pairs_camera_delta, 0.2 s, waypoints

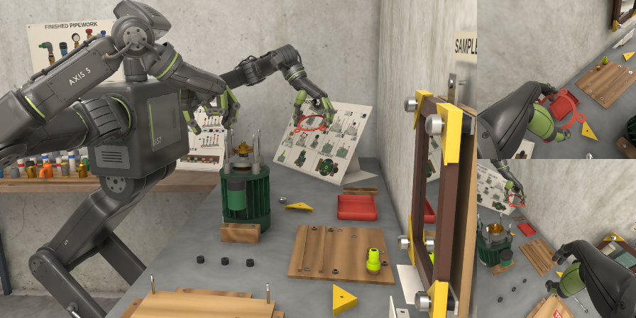R -53 -67 837, 15 87 47, 95 -25 17, 43, tips 15 18 124, 24 75 125, 6 76 126, -10 40 66, -22 40 60. L 212 -105 1253, -6 100 7, -88 -9 47, 75, tips 15 -3 125, 25 -98 125, 6 -89 125, -10 -42 56, -22 -42 51. Base. Camera 487, -5 -97 -25

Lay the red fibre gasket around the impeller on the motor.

R: position x=+0 y=+0 z=+0 grip=-1 thumb thumb_x=+0 thumb_y=+0 thumb_z=+0 index index_x=+0 index_y=+0 index_z=+0 ring ring_x=+0 ring_y=+0 ring_z=+0 little little_x=+0 little_y=+0 little_z=+0 | L: position x=-36 y=-16 z=-28 rotation rx=+0.5 ry=+18.7 rz=+5.4 grip=-15 thumb thumb_x=+3 thumb_y=-24 thumb_z=-1 index index_x=-2 index_y=+19 index_z=+2 middle middle_x=+1 middle_y=+3 middle_z=+0 ring ring_x=+0 ring_y=+0 ring_z=+0 little little_x=+1 little_y=+1 little_z=+1 | base forward=+0 left=+0 turn_left=+0.0
